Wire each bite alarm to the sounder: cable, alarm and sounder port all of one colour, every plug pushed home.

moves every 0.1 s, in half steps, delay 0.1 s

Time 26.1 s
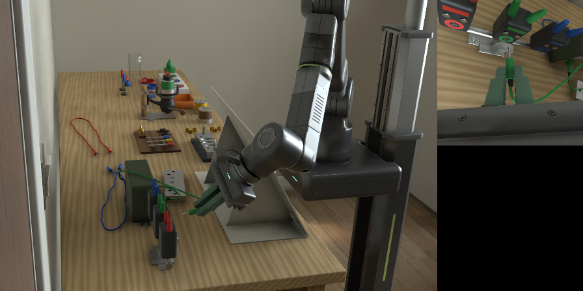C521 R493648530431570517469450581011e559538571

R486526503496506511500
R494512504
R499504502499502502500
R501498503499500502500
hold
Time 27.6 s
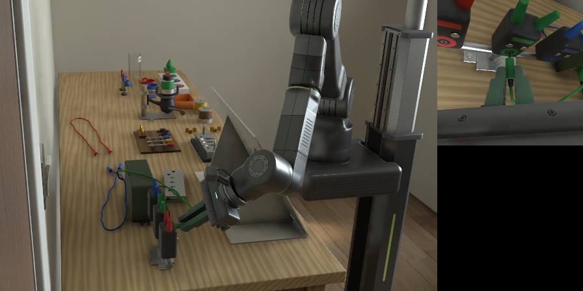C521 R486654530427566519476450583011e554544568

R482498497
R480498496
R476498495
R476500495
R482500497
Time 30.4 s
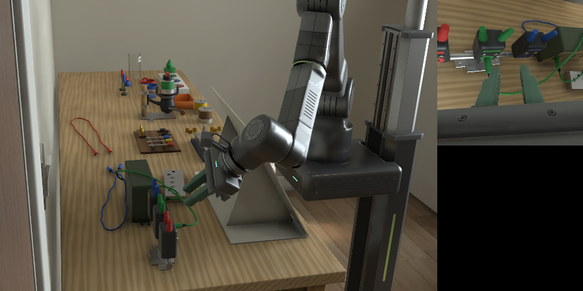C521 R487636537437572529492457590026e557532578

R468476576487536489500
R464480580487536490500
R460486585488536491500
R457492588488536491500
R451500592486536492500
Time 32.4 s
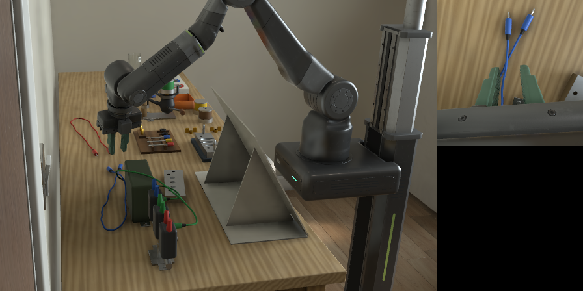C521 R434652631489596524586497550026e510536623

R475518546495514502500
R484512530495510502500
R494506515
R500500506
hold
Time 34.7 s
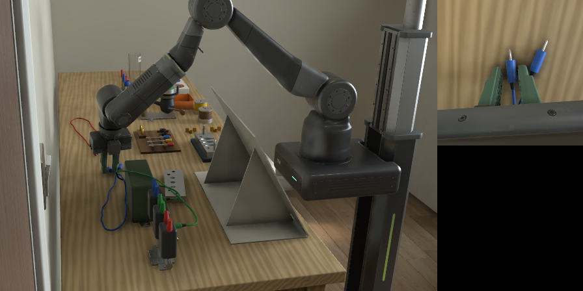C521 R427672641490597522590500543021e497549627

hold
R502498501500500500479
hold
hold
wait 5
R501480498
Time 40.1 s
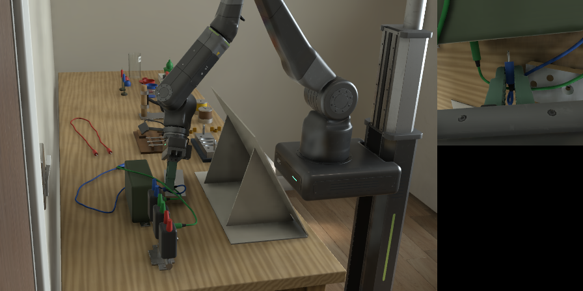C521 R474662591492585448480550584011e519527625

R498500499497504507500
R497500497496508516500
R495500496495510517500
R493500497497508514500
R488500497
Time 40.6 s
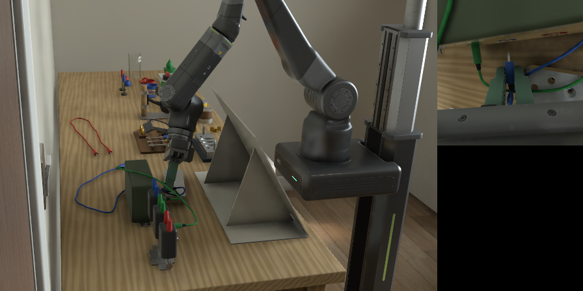C521 R473663590481582447480550584011e519527626

R488500497499502502500
R488498497
R490498498
R488498497
R486498497
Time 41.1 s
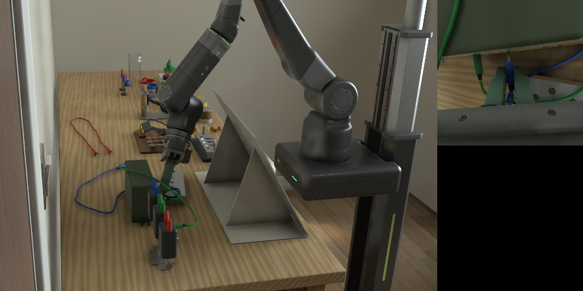C521 R470663590479582446480550584011e518527625

R481500495
R484500496
R484500496
R481500495
R484500496
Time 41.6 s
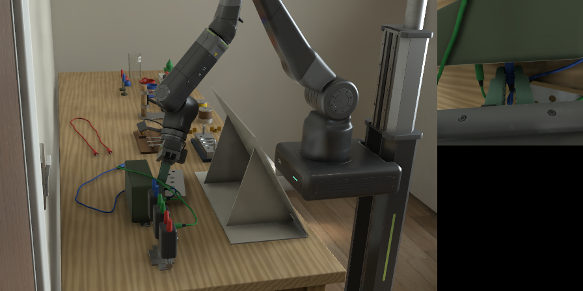C521 R467663589479582446480550584011e517528625

R484500496
hold
hold
R490500498
R496500499
R500500500
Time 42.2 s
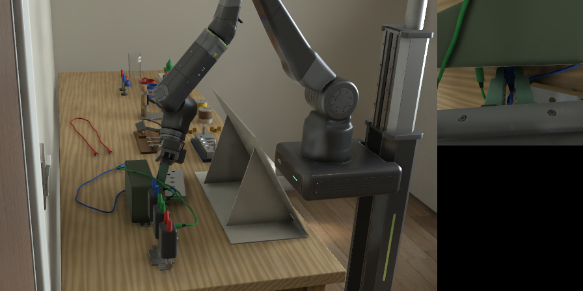C521 R467663589479582446480550584011e517528625

R502500501
R502500501
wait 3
R500500500500500500518
hold
hold
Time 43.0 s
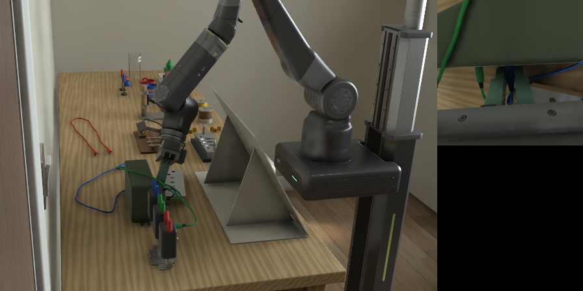C521 R467663589479582446480550584011e517528625

hold
R503496503
R505482510
R505466521
R505446532499506504500
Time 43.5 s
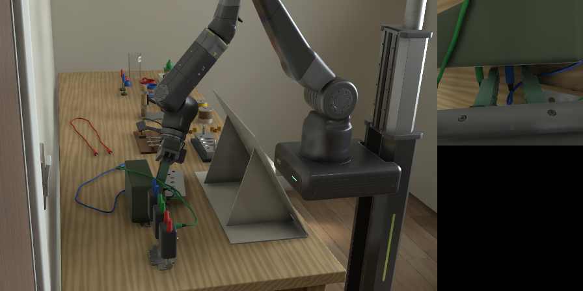C521 R467661590479582446480550584029e520526627

R499436540497512507500
R490436541494522509500
R478444539493530512500
R469456535495534513500
R465468534497536514500
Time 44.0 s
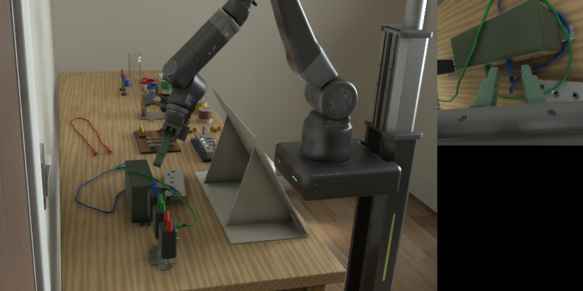C521 R464645600462577449491552585029e532517635

R462476532499536513500
R459480533500536511500
R456486534502536512500
R458492537505538510500
R459498538505538509500
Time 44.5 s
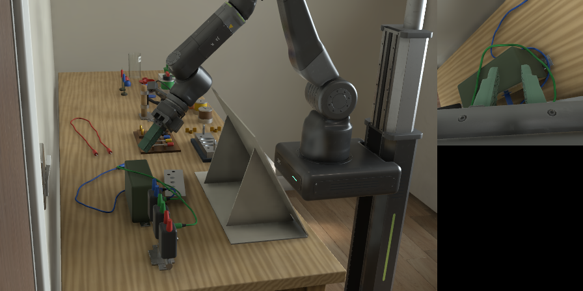C521 R453641609440572465514552584029e533515635

R464500537505536509500
R466506538508536507500
R470508538508536507500
R475512537509536506500
R476512538507536505500
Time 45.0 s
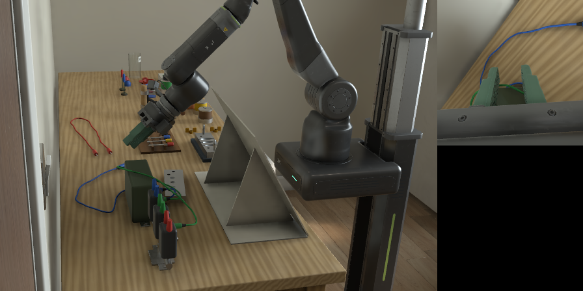C521 R443642619428569492538549578029e529519633

R481516538507536505500
R482514536506538507500
R485516533505538504500
R488514530506538500500
R492514527505538498500
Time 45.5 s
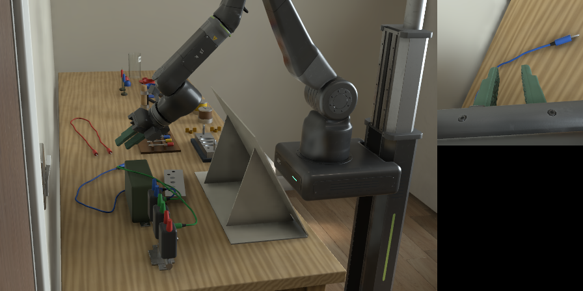C521 R438647629428566521561547563029e521524629

R492514525503538497500
R491512522502536494500
R494512521501536492500
R495510519499536491500
R495510517500536489500
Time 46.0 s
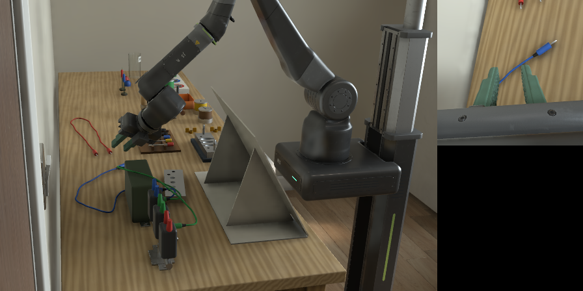C521 R435650635443568545582542540029e514530627

R494510515499536487500
R494510515499536487500
R496508516497534486500
R497508514495534485500
R497508512496534483500
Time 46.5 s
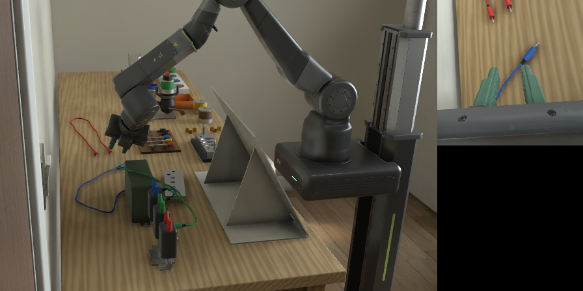C521 R434653639469575559595531510029e507538629

R496506509496532483500
R496506509494532483500
R498506510494532483500
R499506508492532482500
R499504508492532482500
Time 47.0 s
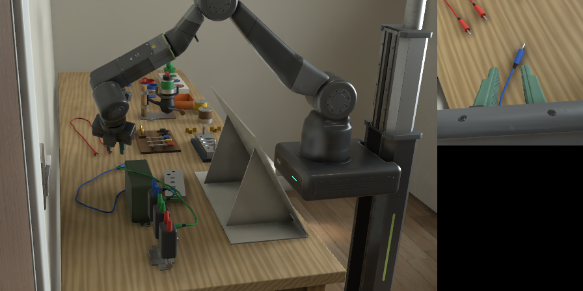C521 R433655641500580560597515479029e498547632

R500504506494528483500
R500504506494522487500
R501502503495516490500
R501498503497512492500
hold
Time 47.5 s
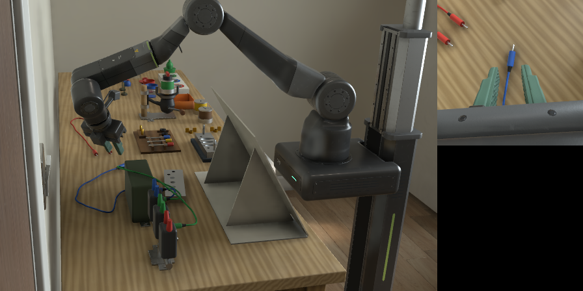C521 R432656642523582552591501458029e492556636

hold
hold
hold
R505522510
R509544521
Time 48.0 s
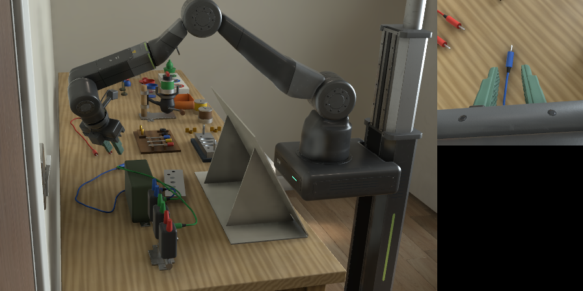C521 R432658643525582552590500457029e491556636

R511554526
R511550526
R509540521
R508530514
R506518507
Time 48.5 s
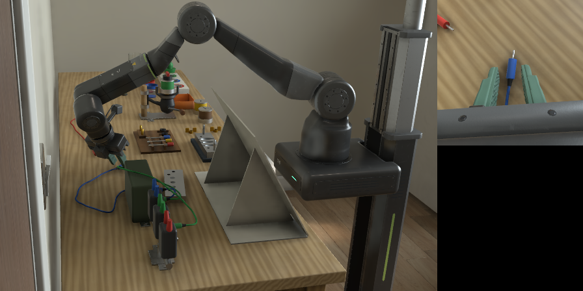C521 R434670649525582552590500457029e488561639

R505508504
R503502503
hold
R502500501500500500472
hold
hold
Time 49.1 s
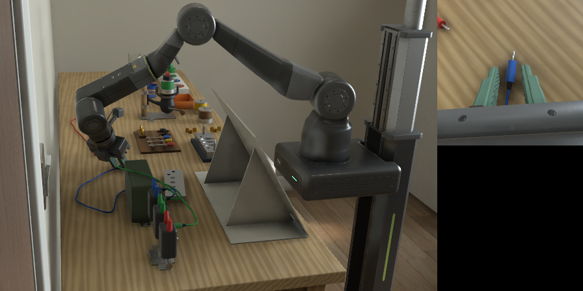C521 R435671650525582552590500457025e488562639

hold
hold
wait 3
R503482499
R504460500
R509436493501494498500
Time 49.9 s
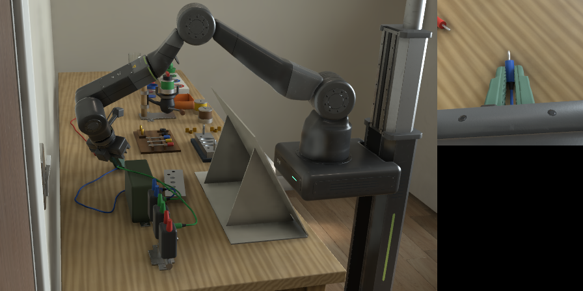C521 R434669650525582552590500457011e490559639

R517426485504488495500
R527430470506478490500
R536444463508470486500
R540458458510466485500
R541464456510466485500
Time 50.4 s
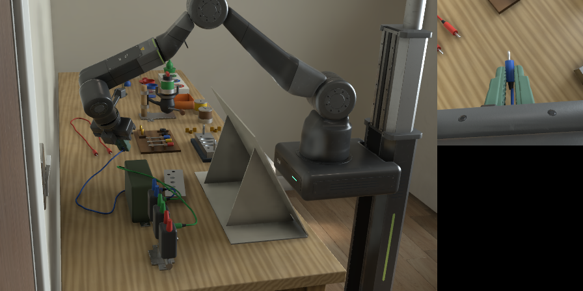C521 R441653643521578560597494475011e498547632

R541472456508468484500
R541476456508468484500
R539478455508466484500
R538480453510466485500
R539484451510466487500
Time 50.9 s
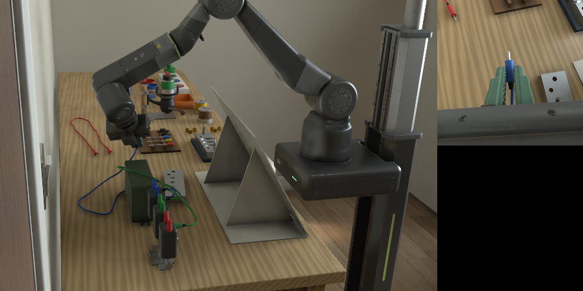C521 R451646631511570571598481505011e506540621

R537486450508466486500
R537488450508466484500
R536490447508466484500
R534494447508466486500
R533494444508466486500
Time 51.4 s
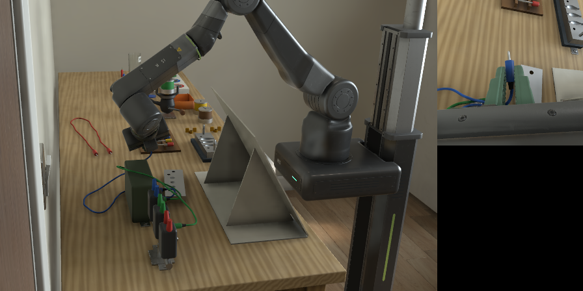C521 R460643617496563578588466533011e514537610

R531496443508466486500
R530498441507466488500
R527500442507466488500
R526500439509466488500
R526500439509466488500
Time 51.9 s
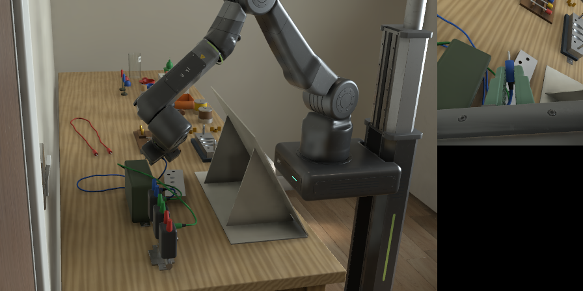C521 R468643601478559578569453555011e523536599

R526498439507464488500
R526496439507464488500
R524496439507464488500
R523498436507464488500
R523498436507464488500
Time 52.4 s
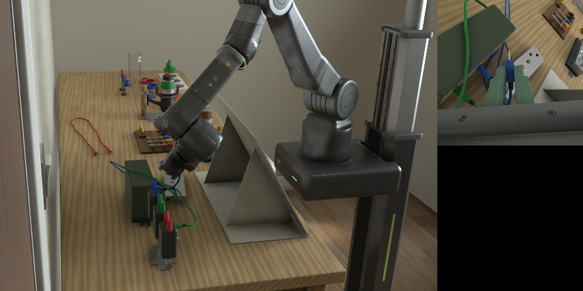C521 R474643584459557572542442570011e532535590

R521496435508464490500
R521496435508464490500
R520498437506464490500
R520500437506464490500
R521504435507464492500
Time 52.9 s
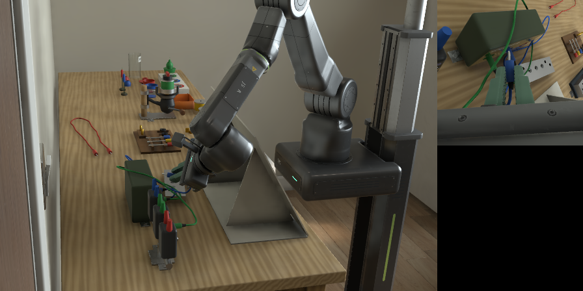C521 R480642567443557559512434574011e540535583

R521508435507464492500
R520516443505468493500
R516526455505474493500
R509534471504482495500
R506536485501488498500
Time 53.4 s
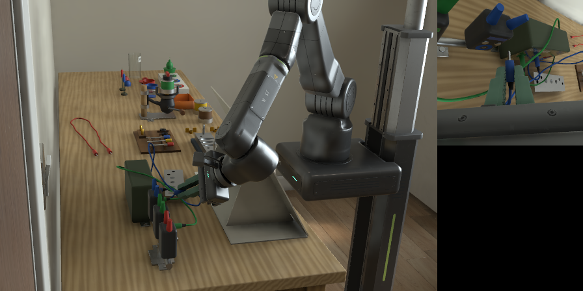C521 R484647551432558545486429569011e545538577

R503530497
R504520501500498500500
R501510503
hold
hold
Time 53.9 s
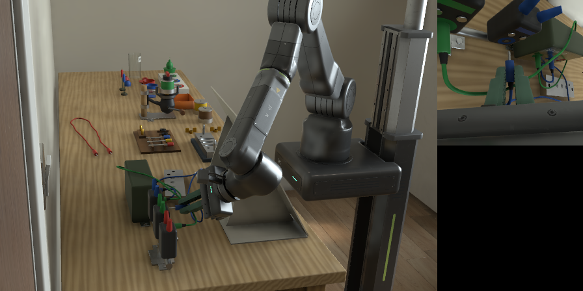C521 R485653550430558543483429568011e544541574

hold
hold
hold
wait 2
R497500503
R490502503
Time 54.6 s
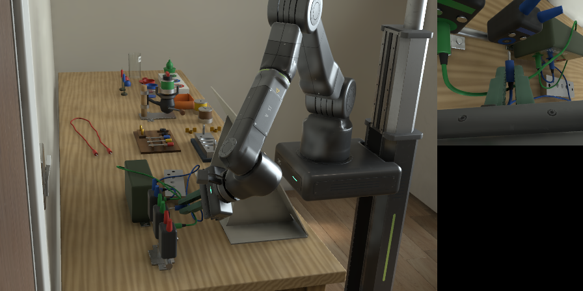C521 R485653550430558543483429568011e544541575

R487502501
R487498499
R488498497
R488498497
R487498499
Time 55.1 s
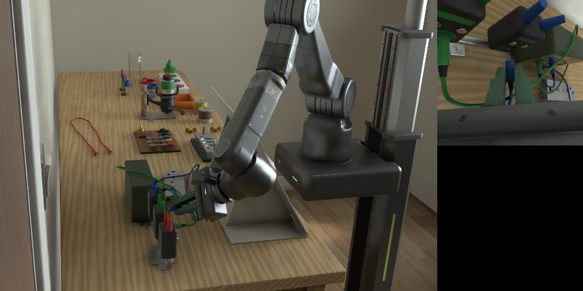C521 R481654549430558543483429568011e542542574

R487498499
R485496500
R483498500
R483498500
R479498498
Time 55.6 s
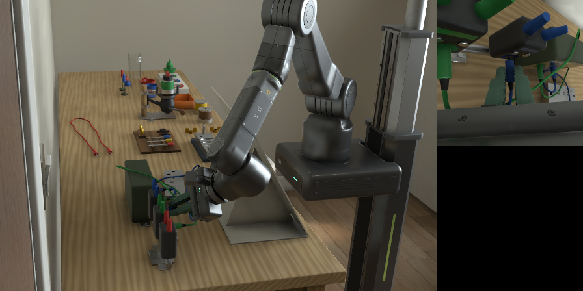C521 R479654549431558543483429568011e540543574

R479498498
R479498498
hold
hold
hold
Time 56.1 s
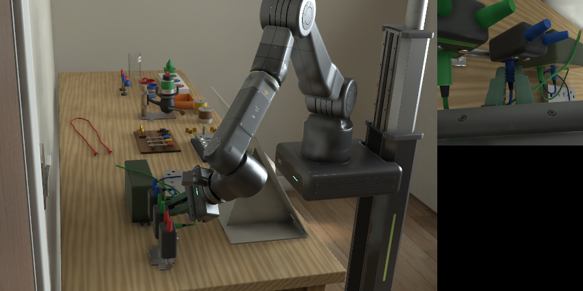C521 R478654548432559544483429568011e540544575

R491498501
R495498502
R499498504
R500498504499498502500
R502498505
hold
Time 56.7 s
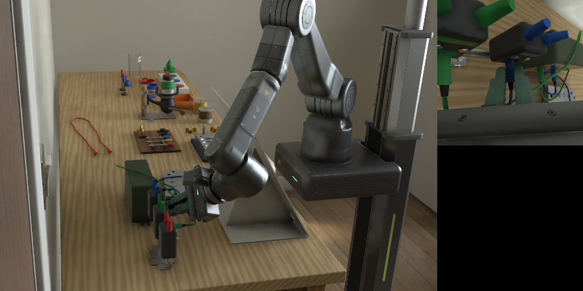C521 R478654548431558542483429569011e540543575

hold
R500498504
R499498504500502500519
hold
hold
hold
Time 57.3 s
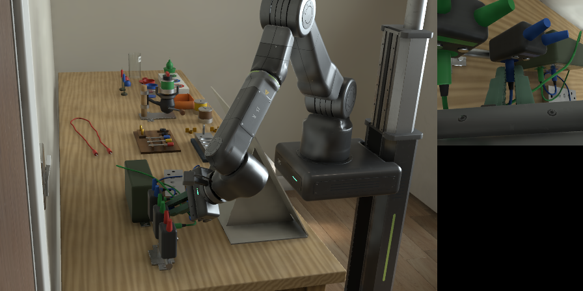C521 R478654548431558542483429569011e540543575

hold
hold
R504496500
R512486492
R522472483
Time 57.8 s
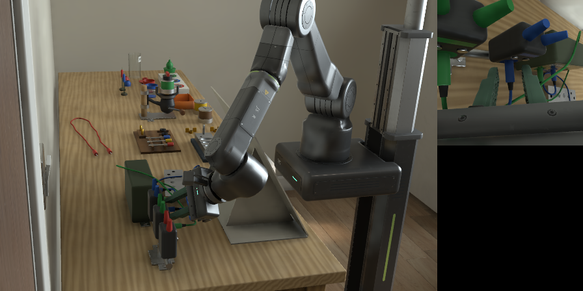C521 R478653548431558543483429569030e541543575

R523450479499498502500
R518432481499494504500
R495416502496490505500
R469408524495486507500
R448414544493482508500
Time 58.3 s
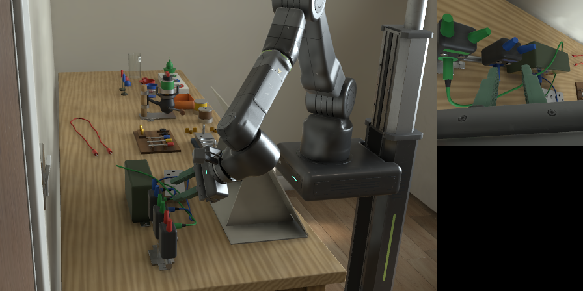C521 R478635546426556536481430569030e547531583

R439430556494478509500
R434448564494474509500
R429464571494472509500
R431480578494470509500
R434492581497468507500
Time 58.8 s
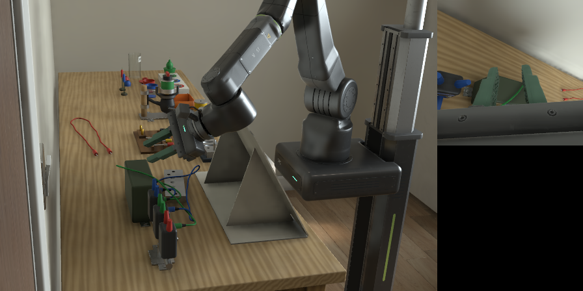C521 R460623563416552514469432567030e546519603

R439502584499468504500
R443510585498468499500
R449516587498470493500
R452520591500472489500
R455522592499474487500
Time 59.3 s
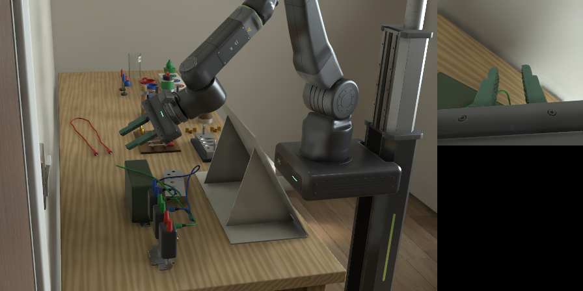C521 R445626586417555489449434556030e540516619

R460526592500476485500
R463528593497478486500
R466532592497478486500
R472536594497476486500
R474536593496476488500
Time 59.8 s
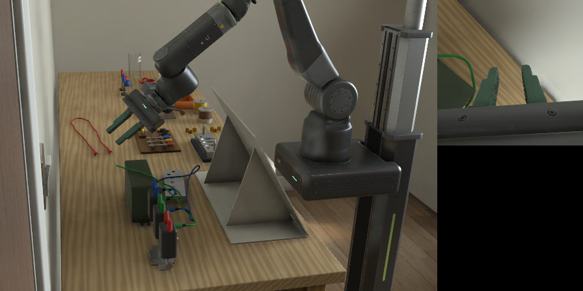C521 R435635610430565471430443543030e529518635

R475536596496476488500
R478534594499474487500
R480534595504474484500
R480532595507474483500
R482530596510474480500
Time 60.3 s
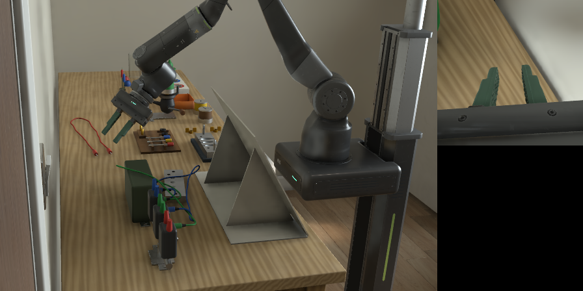C521 R428644636448573457415454525030e516526650

R482526596513474477500
R483524592514476475500
R485522587516476476500
R486520585518478475500
R487516583520480476500
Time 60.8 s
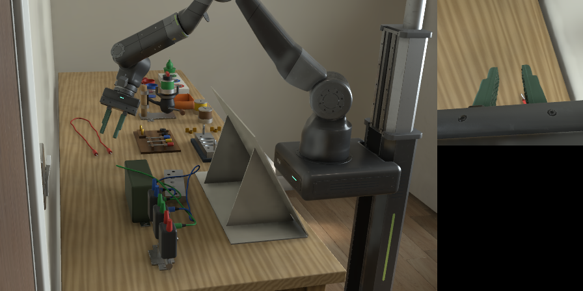C521 R423651661476588458404473498030e505538660

R487516581520482476500
R489514577520482476500
R491512567519486479500
R492508553515488482500
R496504537511492487500
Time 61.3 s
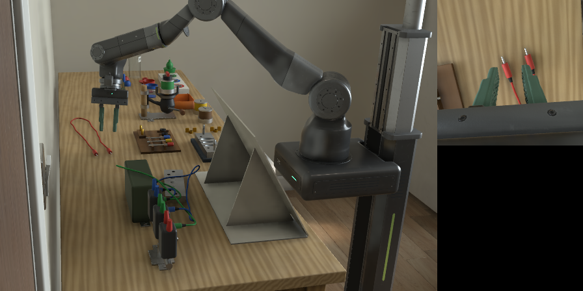C521 R420654680501596472402495481030e495552665

R499502525510494491500
R502500512
R502500501
hold
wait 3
R502498494
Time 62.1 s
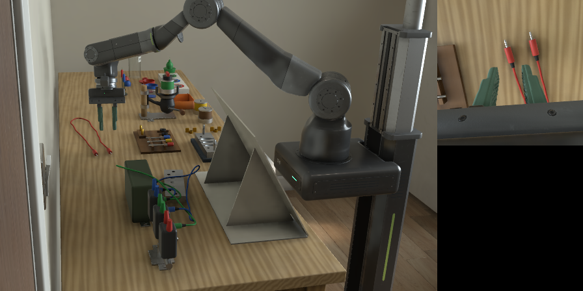C521 R419655683505597476402500479030e493555666

hold
R501498496
hold
hold
R502524494
R504548491
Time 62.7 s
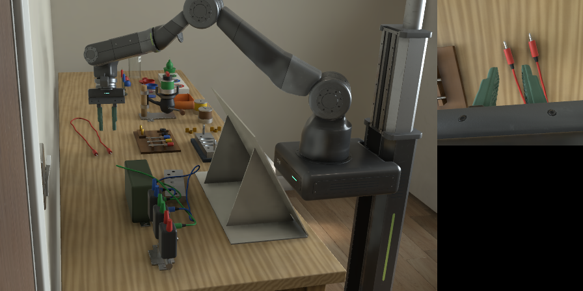C521 R419657683505597476402500479030e493556665

R505562487
R504556489
R504544491
R503532493
R504520495
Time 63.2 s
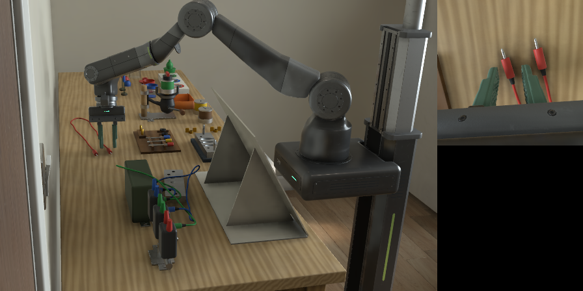C521 R420671680505597476402500479030e489562665

R503510497
hold
R503500499
R503500499500500500471
hold
hold
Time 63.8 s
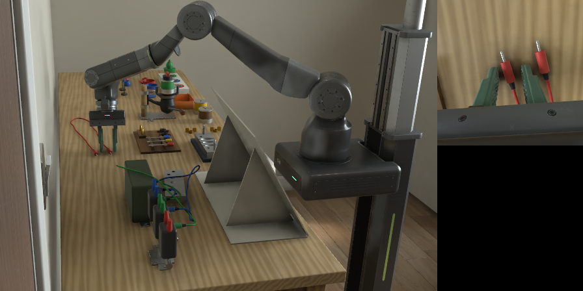C521 R420672680505597476402500479024e489563665

hold
hold
hold
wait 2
R503482499
R503462499
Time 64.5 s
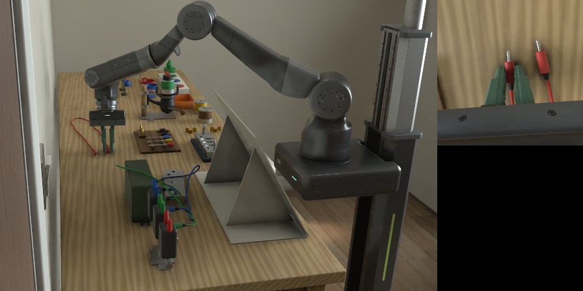C521 R420671680505597476402500479011e489563665

R510440491498506499500
R519432479496512494500
R532444463491520490500
R541464450488526487500
R545478445489530485500
